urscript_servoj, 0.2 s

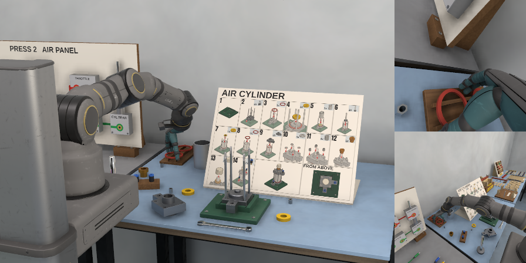R joints -3 80 -23 38 65 48 -76, 686 30 827, 0 0 -100, 76 65 0, 75, tips 12 -5 105, 17 83 105, 4 83 105. Torso joints 582. Base. Camera -976 -688 1414, 90 34 -27, 35 -94 -2
servoj([-0.0511, 1.3940, -0.3951, 0.6680, 1.1300, 0.8361, -1.3222])
rq_move(17)
set_thumb([0.012, -0.005, 0.105])
set_index([0.017, 0.083, 0.105])
set_middle([0.004, 0.083, 0.105])
set_torso([0.582])
set_base([0.000, 0.000, 0.0000])

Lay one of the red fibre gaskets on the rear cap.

servoj([-0.0511, 1.3924, -0.3927, 0.6740, 1.1319, 0.8328, -1.3274])
rq_move(33)
set_thumb([0.012, -0.002, 0.105])
set_index([0.017, 0.079, 0.105])
set_middle([0.004, 0.079, 0.105])
